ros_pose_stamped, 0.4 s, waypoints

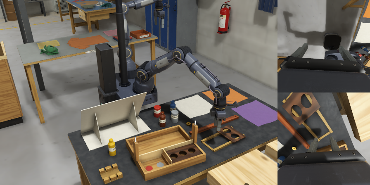R 253 -734 145, 0 -1 -100, -40 -92 1, 40. L 408 272 482, 0 0 -100, 0 -100 0, 110. Base. Camera -620 -1711 1060, 33 81 -48, 92 -40 -4
right_pose: {position: {x: 0.2533, y: -0.7343, z: 0.1451}, orientation: {x: 0.979, y: -0.204, z: -0.001, w: 0.004}}
right_gripper: {position: 0.0405}
left_pose: {position: {x: 0.4081, y: 0.2716, z: 0.4824}, orientation: {x: -1.000, y: 0.000, z: 0.001, w: 0.000}}
left_gripper: {position: 0.1100}
base: {forward: 0.0000, left: 0.0000, turn_left: 0.000}

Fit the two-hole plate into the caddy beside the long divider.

right_pose: {position: {x: 0.3858, y: -0.7002, z: 0.1022}, orientation: {x: 0.999, y: 0.040, z: -0.002, w: 0.004}}
left_pose: {position: {x: 0.4078, y: 0.2720, z: 0.4825}, orientation: {x: -1.000, y: 0.000, z: 0.000, w: 0.000}}
base: {forward: 0.0001, left: 0.0000, turn_left: 0.001}
